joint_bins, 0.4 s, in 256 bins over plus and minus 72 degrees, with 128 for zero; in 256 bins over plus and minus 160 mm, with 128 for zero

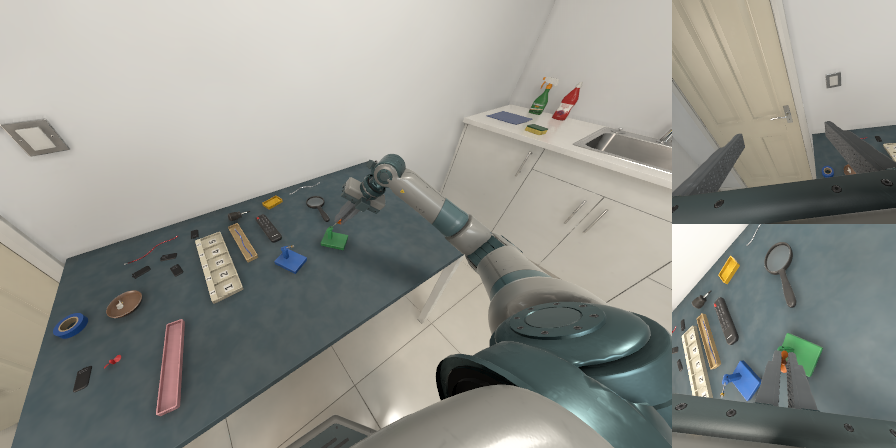R joints 35 49 -21 110 -115 86 66, 644 -333 119, 43 32 -85, -43 -75 -50, 10. L joints 139 -12 73 144 -76 -102 54, 397 513 556, 91 27 -31, 25 -96 -11, 128. Torso joints 703. Base. Head -28 42. Camera 128 -41 634, 65 -35 -67, -47 -88 0

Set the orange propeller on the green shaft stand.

128 119 137 122 128 141 187 84 128 128 128 128 128 128 128 255 128 128 128 128 128 128
